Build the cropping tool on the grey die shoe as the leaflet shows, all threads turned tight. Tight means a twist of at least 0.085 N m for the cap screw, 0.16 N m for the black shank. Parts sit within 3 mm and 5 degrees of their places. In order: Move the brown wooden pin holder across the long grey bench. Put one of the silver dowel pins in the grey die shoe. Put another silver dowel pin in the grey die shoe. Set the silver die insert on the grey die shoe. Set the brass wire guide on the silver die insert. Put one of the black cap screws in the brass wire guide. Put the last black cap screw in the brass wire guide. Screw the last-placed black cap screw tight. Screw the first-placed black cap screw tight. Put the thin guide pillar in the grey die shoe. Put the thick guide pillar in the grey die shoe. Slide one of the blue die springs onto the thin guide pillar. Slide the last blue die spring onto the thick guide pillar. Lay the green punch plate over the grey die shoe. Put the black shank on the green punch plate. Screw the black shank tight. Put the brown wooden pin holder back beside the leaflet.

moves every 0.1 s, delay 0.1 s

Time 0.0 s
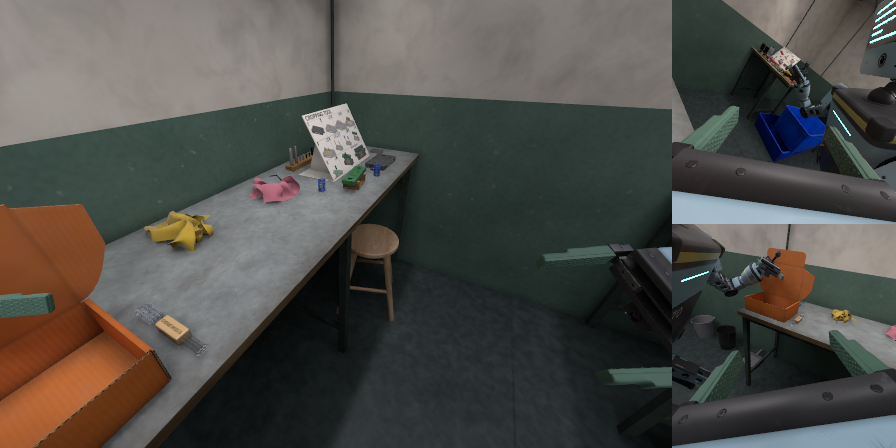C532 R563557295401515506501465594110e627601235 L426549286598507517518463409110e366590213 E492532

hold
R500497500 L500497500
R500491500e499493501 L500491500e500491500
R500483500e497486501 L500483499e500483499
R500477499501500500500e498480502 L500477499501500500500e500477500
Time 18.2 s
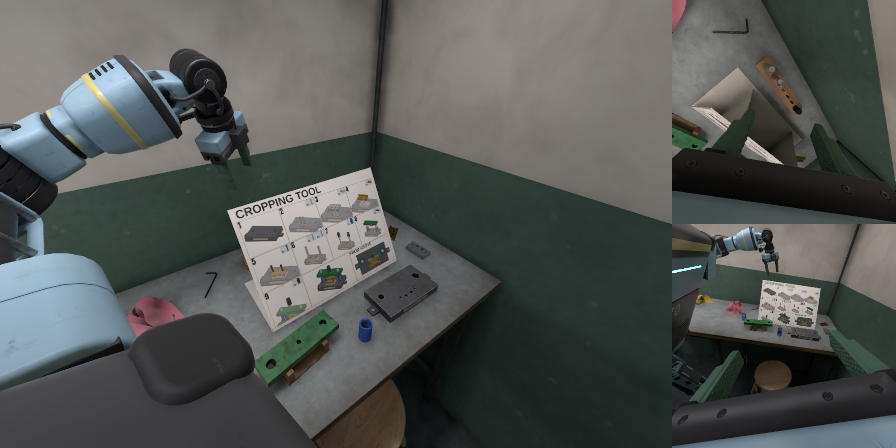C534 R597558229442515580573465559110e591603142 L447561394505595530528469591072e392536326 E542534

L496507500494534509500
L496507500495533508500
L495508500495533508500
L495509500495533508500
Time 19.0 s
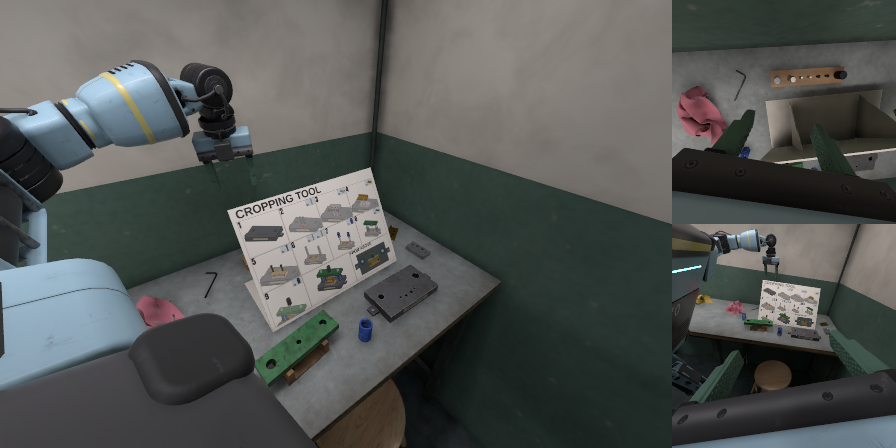C534 R597558229442515580573465559110e591603142 L443568394501599512597496524072e396530328 E542534

L493514503498534504500
L493519505500534501500
L493524506502534497500
L493532509505531490500
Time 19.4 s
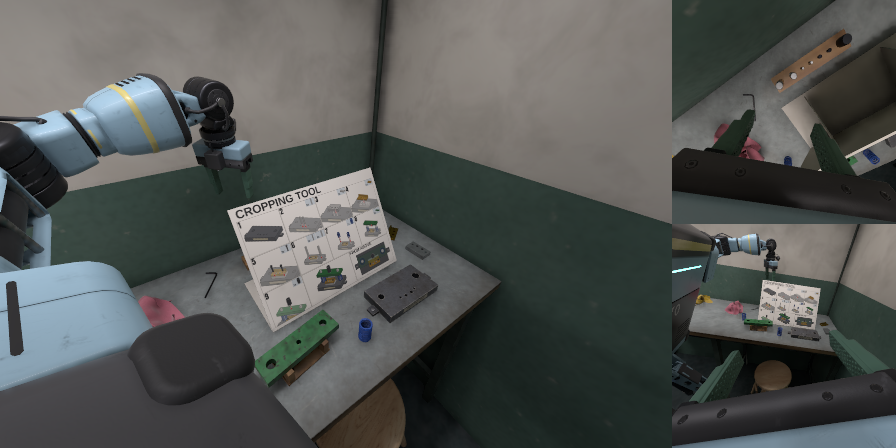C534 R597558229442515580573465559110e591603142 L440575396500600510596503473072e395533328 E542534

L494539511508527484500
L496542511512522482500
L499540509515517482500e488569481
L502539507517513483500
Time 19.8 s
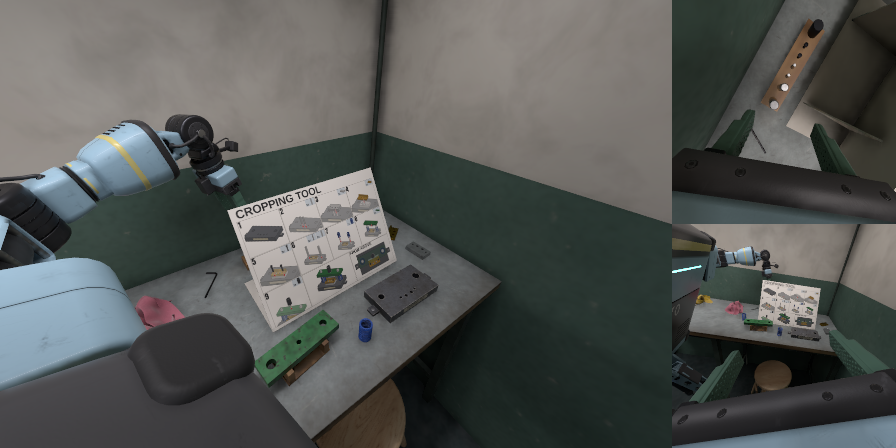C534 R597558228442515580573465559110e591603142 L437592400529594518574490433072e387563322 E542534

L503537506518509483500
L504537505519506483500
L504536504519504483500
L505535504519504483500
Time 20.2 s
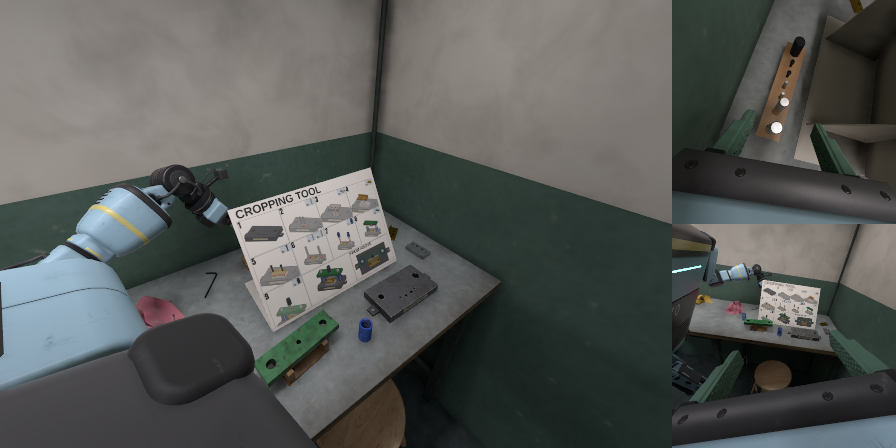C534 R597558229442515580573465559110e591603142 L438607403552579534563492423072e386583313 E542534

L506534504519504484500
L504528503516503487500
L503520501512503490500
L502511500507502494500
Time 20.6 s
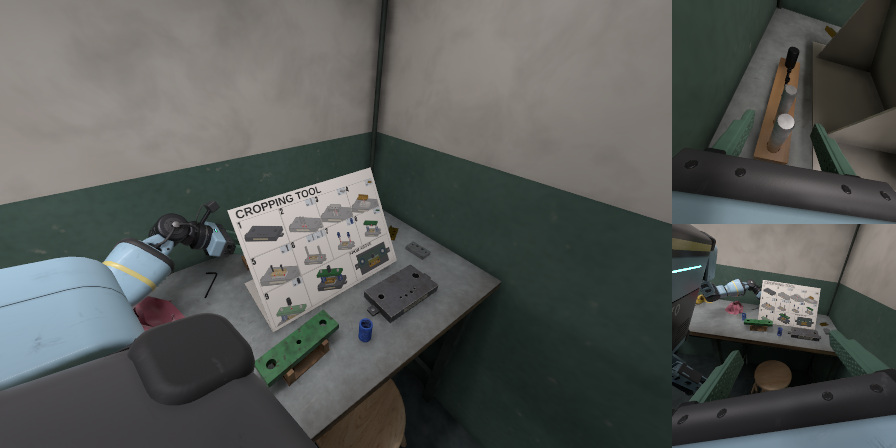C534 R597558229442515580573465559110e591603142 L440622405571551548557499418072e395604300 E542534

hold
hold
hold
hold
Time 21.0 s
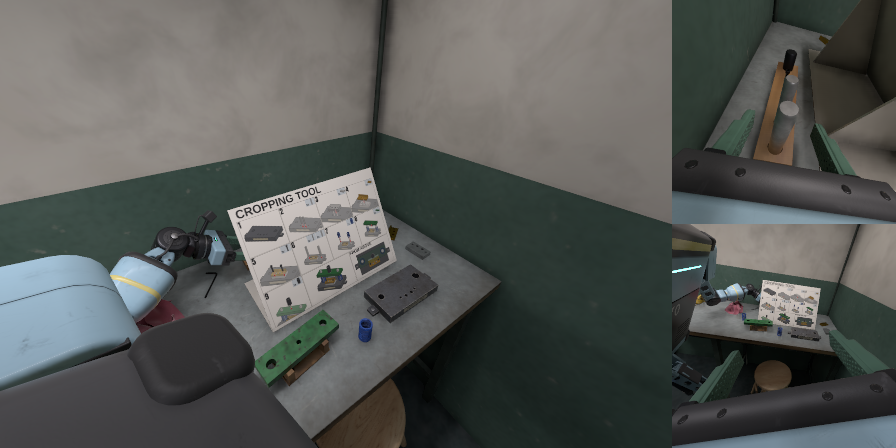C534 R597558229442515580572465559110e591603142 L441624405573546550556501417072e396606300 E542534

Le490491500
L499500500e480480501
Le477474502
Le479473503
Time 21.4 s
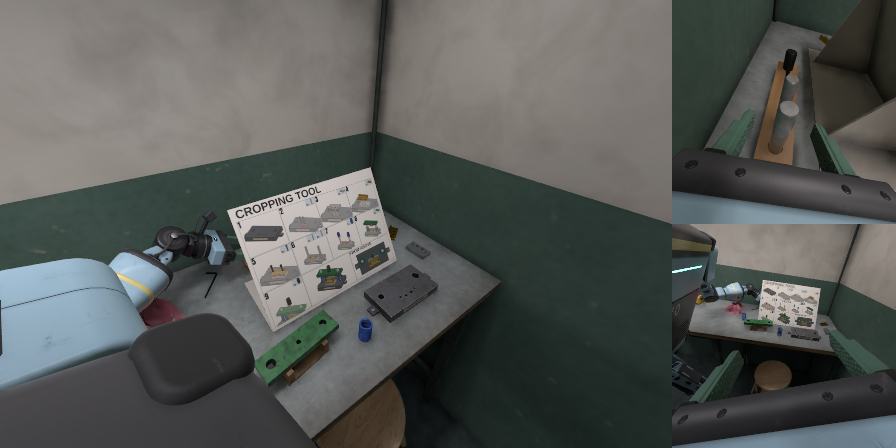C534 R597558229442515580573465559110e591603142 L440624405573546550556501417072e391602300 E542534

Le481472504
Le484473505
L499500500e487473506
Le489474507
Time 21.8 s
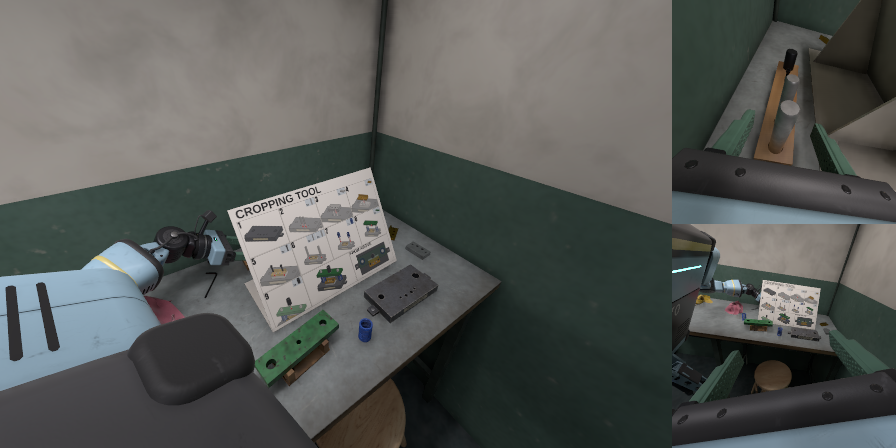C534 R597558229442515580573465559110e591603142 L441624405573546550556501417072e382587303 E542534

Le491475507
L500500499e493477507
Le495478508
hold
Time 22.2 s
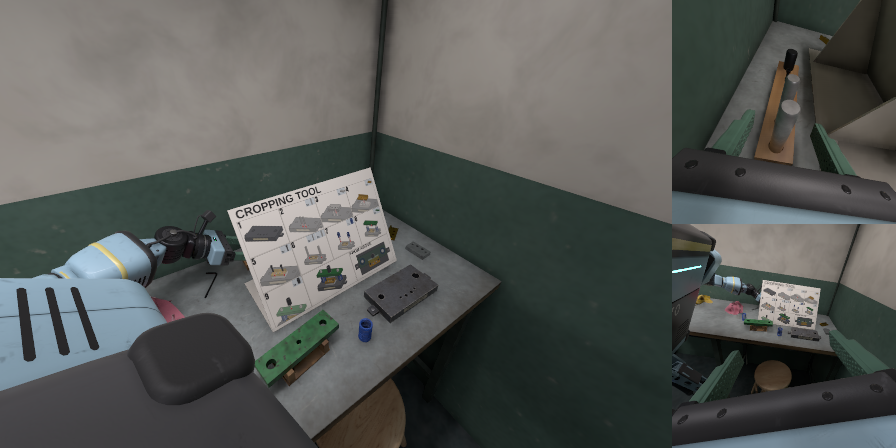C534 R597558229442515580572465559110e591603142 L441624405573546550556501417072e379577306 E542534

hold
L499500500
hold
hold
L505508504
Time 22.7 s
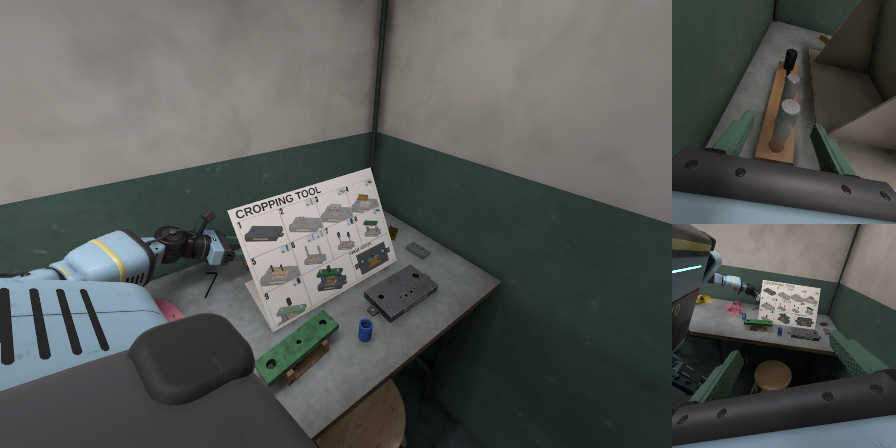C534 R597558229442515580573465559110e591603142 L440624405573546549556501417072e379576306 E542534

L510516508e510506512
L512520510499500499500
L512519509
L510514506
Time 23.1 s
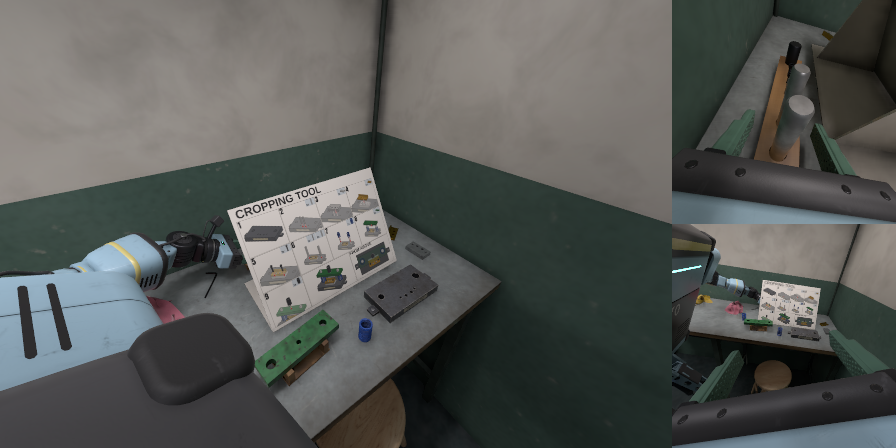C534 R597558229442515580573465559110e591603142 L445631408574546549556499417072e384580311 E542534

L506508504
L504506503
L504505503
L503503502
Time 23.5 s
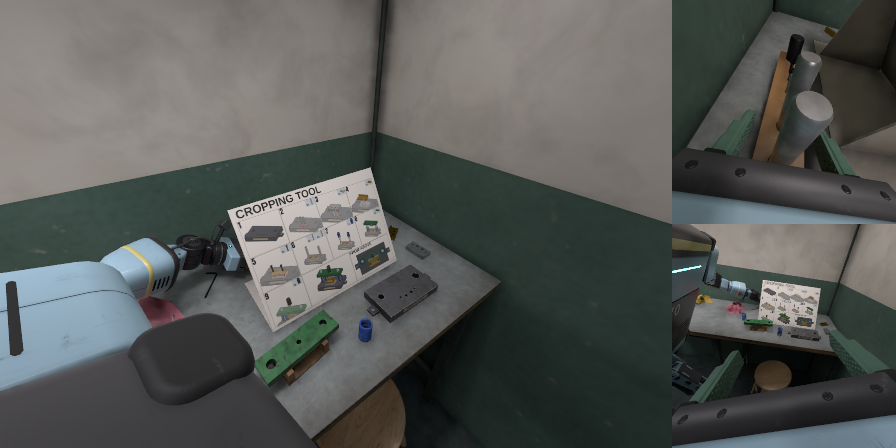C534 R597558229442515580572465559110e591603142 L447634410574546549556500417072e387583313 E542534

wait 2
L500500499500500500460
L500500500500500500460
L500500500500500500460
hold
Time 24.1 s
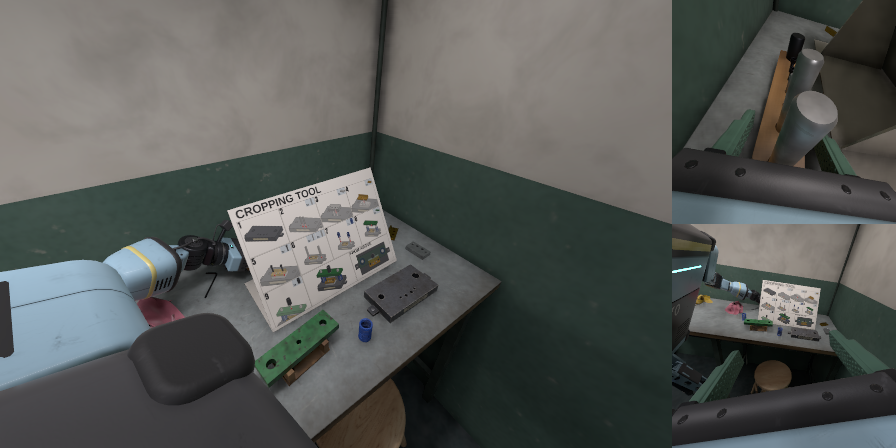C534 R597558229442515580573465559110e591603142 L447635410574546549556500417072e387583313 E542534

hold
hold
L500500500500500500460
L500500500500500500490
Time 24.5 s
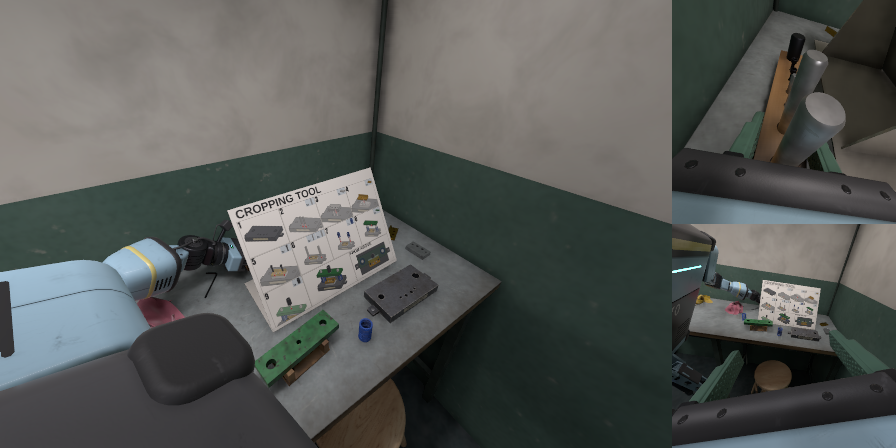C534 R597558229442515580573465559110e591603142 L447635410574546549556500417050e387583313 E542534

L500500500500500500490
L500500500500500500490
hold
hold
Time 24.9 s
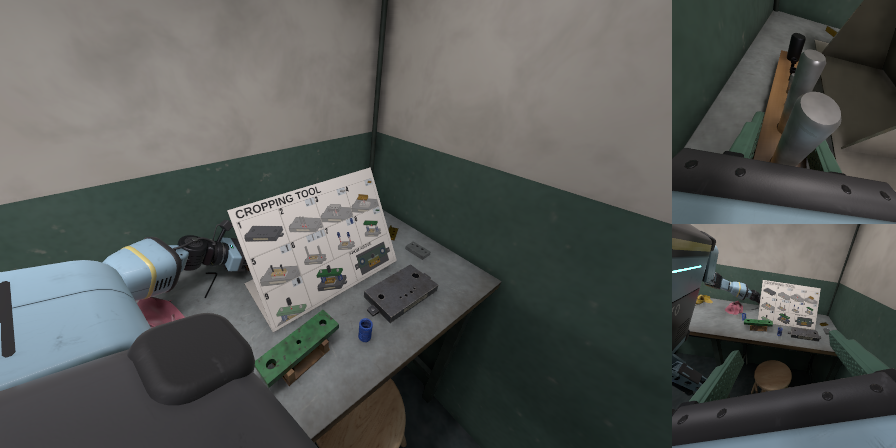C534 R597558229442515580573465559110e591603142 L447635410573546550556500417050e387583313 E542534

hold
hold
L500499500
L500496500
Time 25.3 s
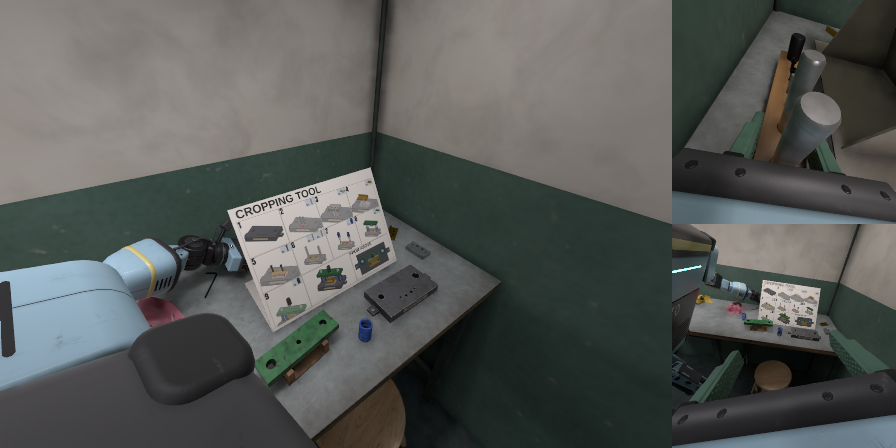C534 R597558229442515580573465559110e591603142 L447634410573546550556500417050e387583313 E542534

L500494500
L500492500
L500490500
L500491500
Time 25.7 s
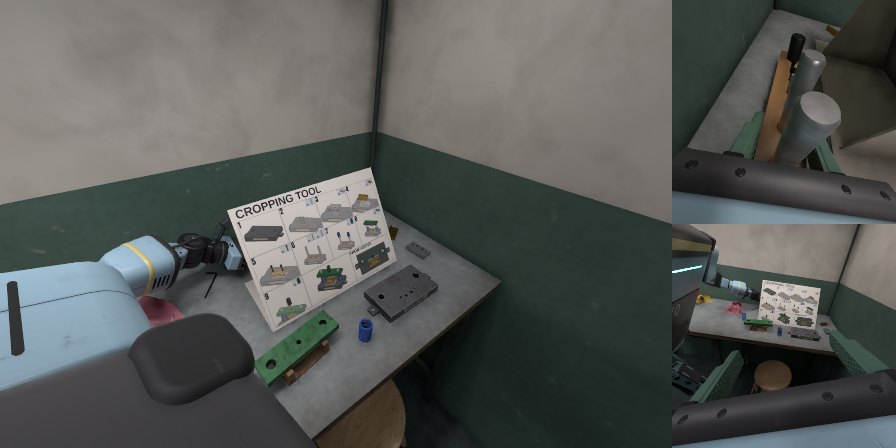C534 R597558228442515580573465559110e591603142 L447633410573548549556500417050e386581313 E542534

L500492500
L500495500501500498500
L500497500
hold
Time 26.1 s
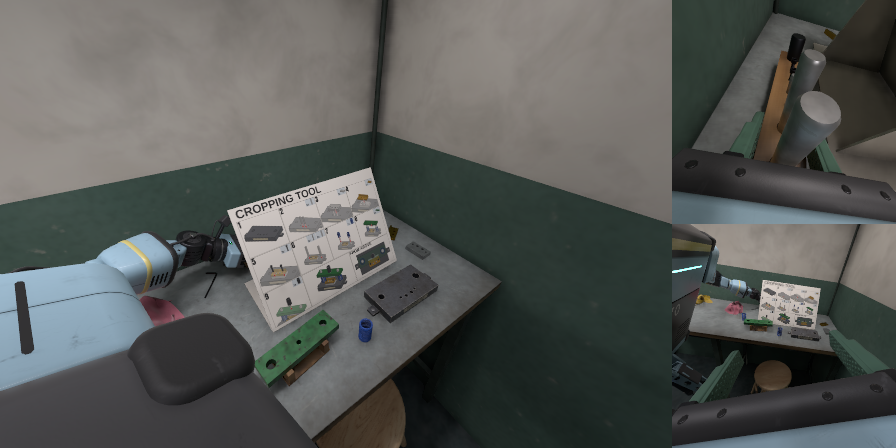C534 R597558228442515580572465559110e591603142 L447631410573547549556499417050e385579313 E542534

L502496501502500499500
L507489504
L513481508
L519472513
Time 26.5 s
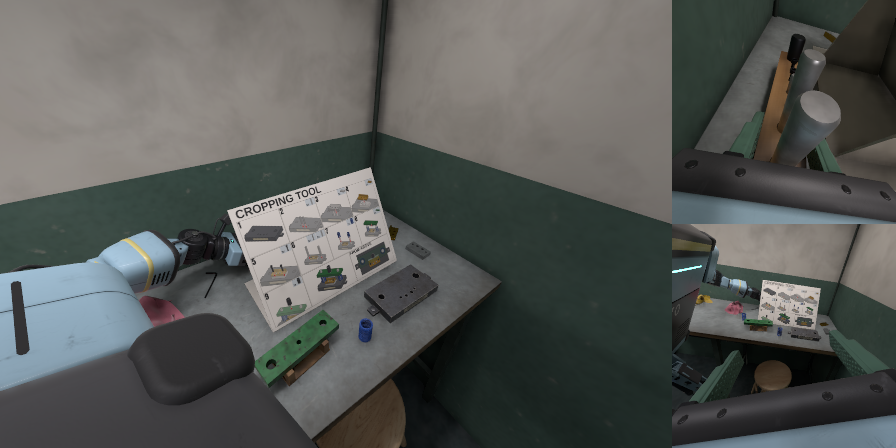C534 R597558228442515580572465559110e591603142 L450628412573547550556500417050e386578315 E542534

L522464515
L523458515
L522454514
L519452512
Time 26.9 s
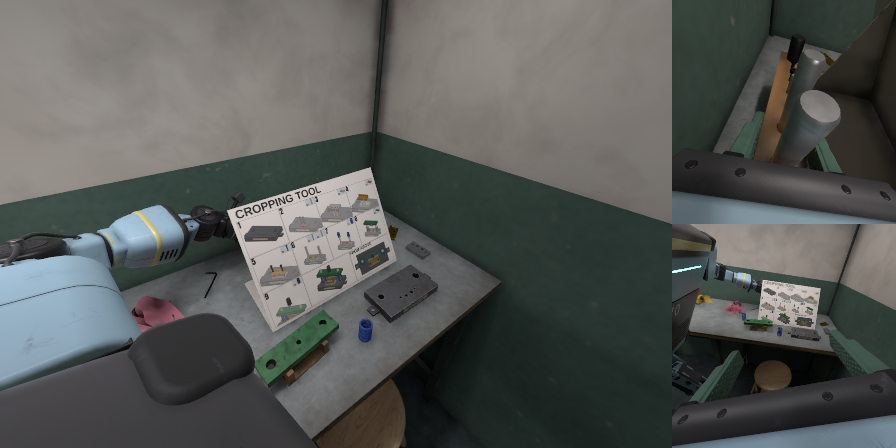C534 R597558229442515580572465559110e591603142 L459614417573547550556500417050e388569321 E542534

L516450510501501498500
L514449508
L511448507
L509446506
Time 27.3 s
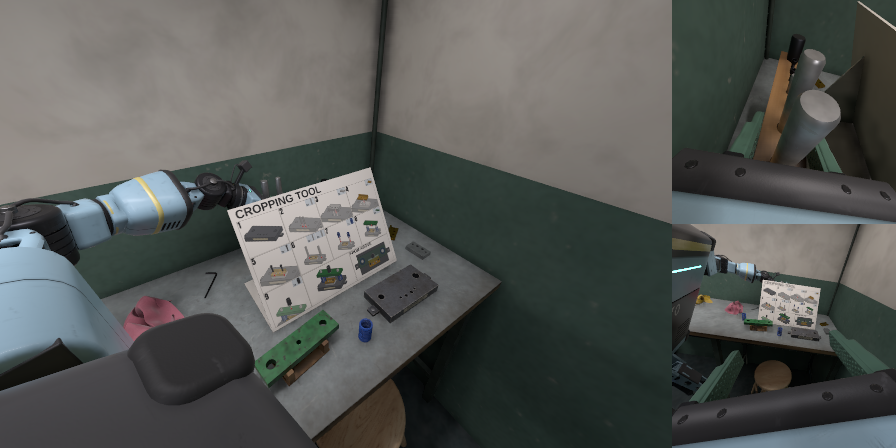C534 R597558228442515580572465559110e591603142 L465590421574547549556500417050e390556326 E542534

L508446504
L509446500501501499500
L513448495502503498500
L520452486502505498500
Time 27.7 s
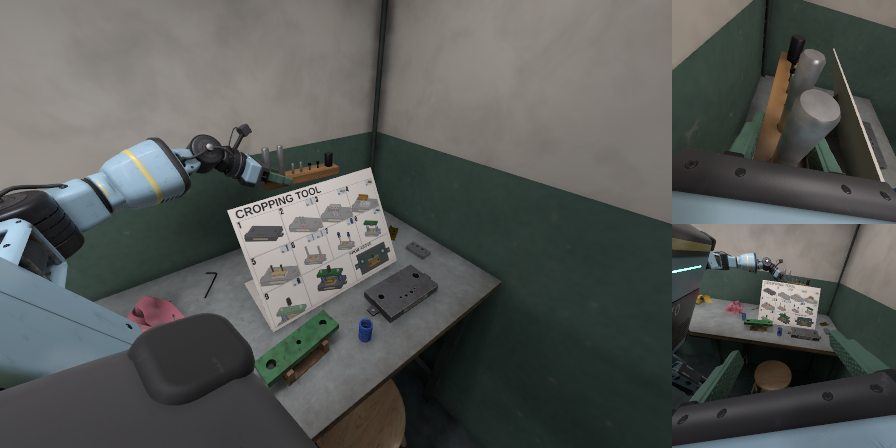C534 R597558228442515580572465559110e591603142 L468571421574547548555500416050e391554327 E542534

L526461477501508498500
L531471468501511498500
L533483462501512498500
L533491459502513499500
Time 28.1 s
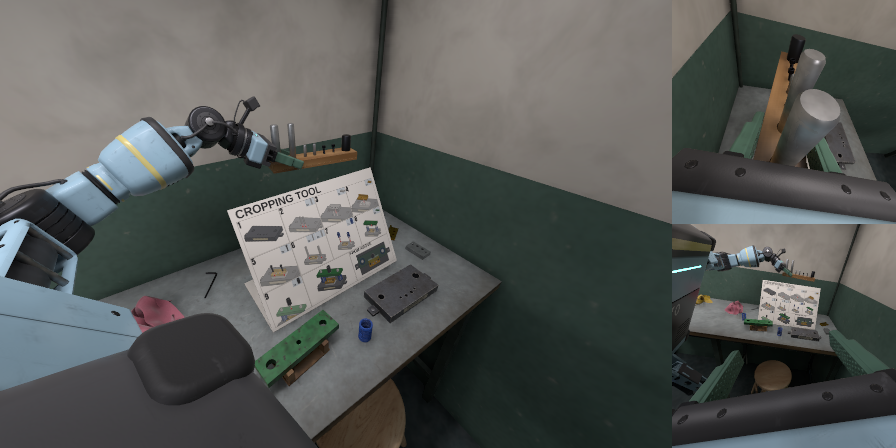C534 R597558228442515580573465559110e591603142 L481557407581546537541500409050e393554328 E542534

L533496457501513499500
L533501456500513498500
L532504457500513498500
L530508457501513499500
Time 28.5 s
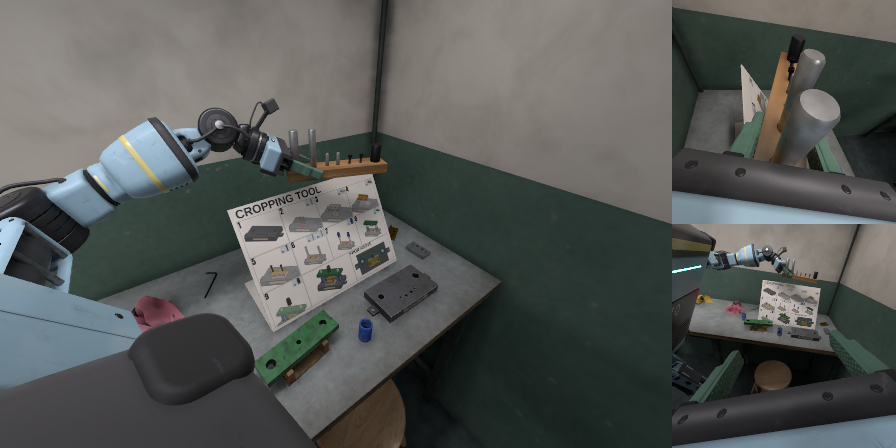C534 R597558229442515580572465559110e591603142 L493558390586546522525500403050e392554327 E542534

L529511457501512499500
L528515457500511498500
L527516457500511498500
L527517457500512499500
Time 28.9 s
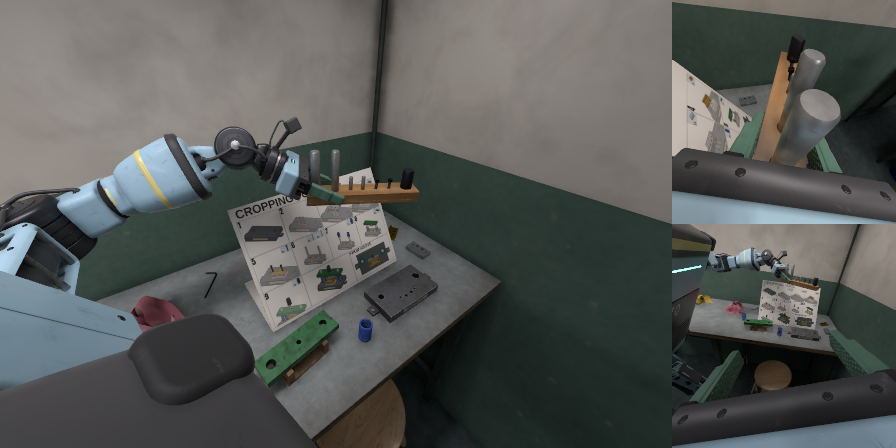C534 R597558229442515580572465559110e591603142 L507565369588546505505501400050e394558328 E542534

L526516458500512499500
L526517458500511498500
L525515459500510498500
L524514461500510498500
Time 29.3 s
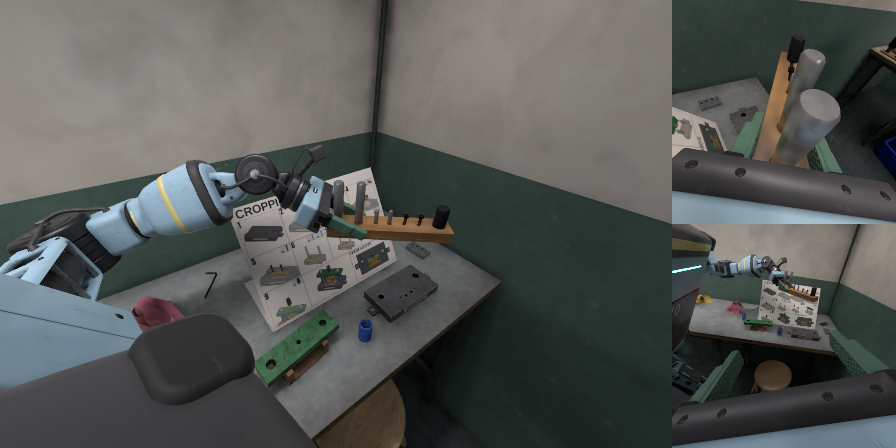C534 R597558229442515580572465559110e591603142 L517573353588547492490501400050e398565330 E542534

L520512467500509498500
L515509476500507499500
L509505484500504499500
hold
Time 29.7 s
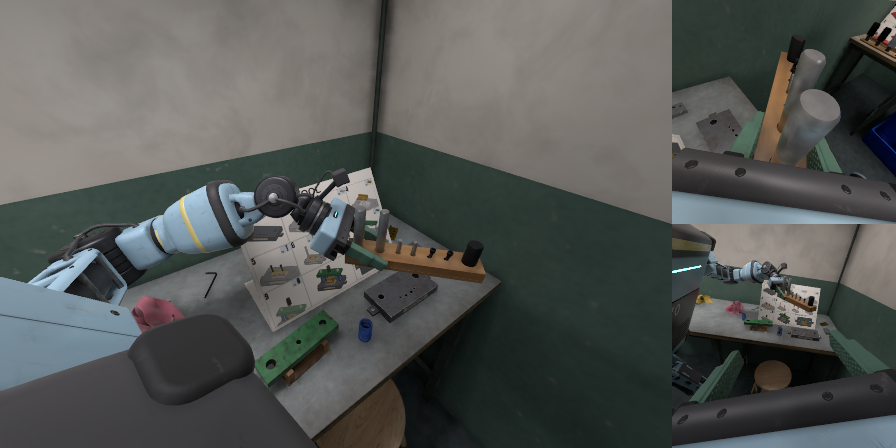C534 R597558229442515580573465559110e591603142 L524578341586547482478502402050e405574332 E542534

hold
hold
L500498500499500499500
hold
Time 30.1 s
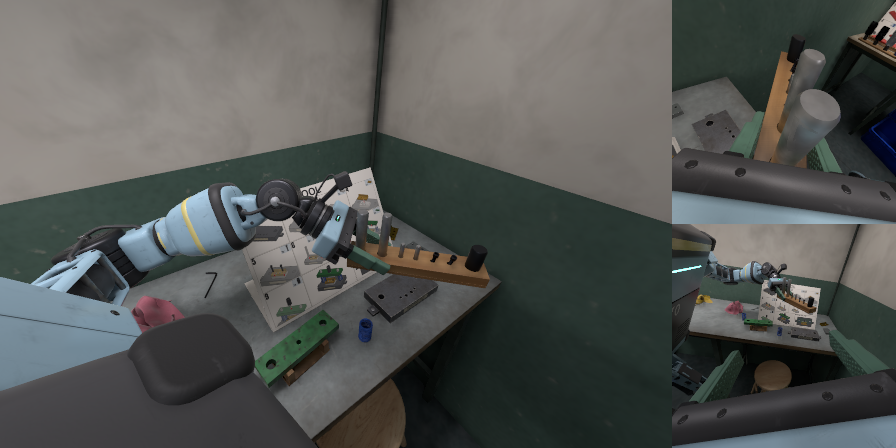C534 R597558228442515580573465559110e591603142 L525579340586547481478501402050e405574332 E542534

B500499503
L500497499499500498500 B500497509
B500495517
L500498499 B500493525
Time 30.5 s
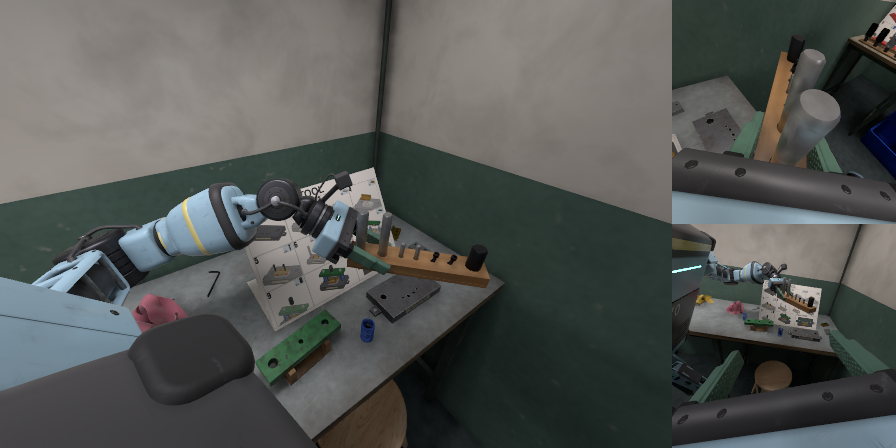C534 R597558229442515580573465559110e591603142 L525579340586547481478500402050e406575332 E542534

B499491533
B499489540
B500487546
B500485553
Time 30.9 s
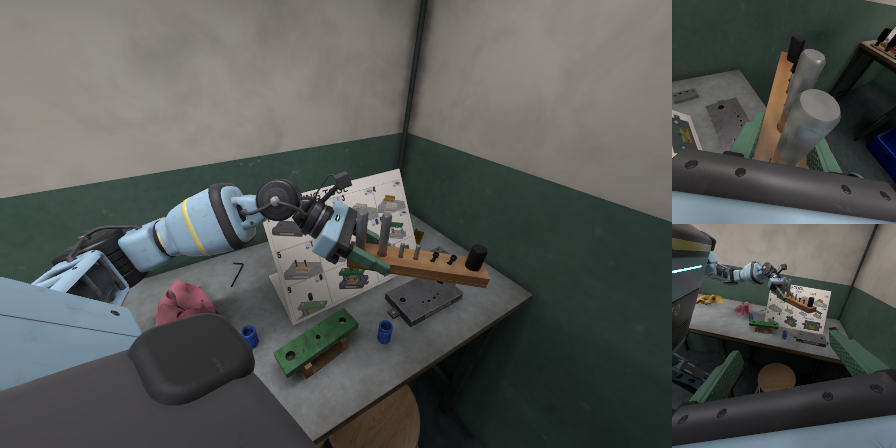C534 R597558229442515580572465559110e591603142 L525579340586546481478500402050e406575332 E542534

B500483559
B500482564
B500481568
B500480573
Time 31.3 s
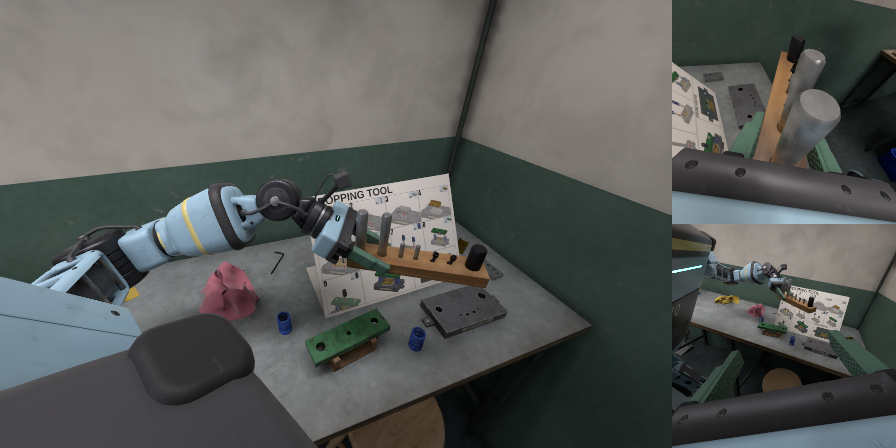C534 R597558229442515580572465559110e591603142 L525579340586546481478500402050e405575332 E542534

B500479577
B500478579
B500477581
B501477582
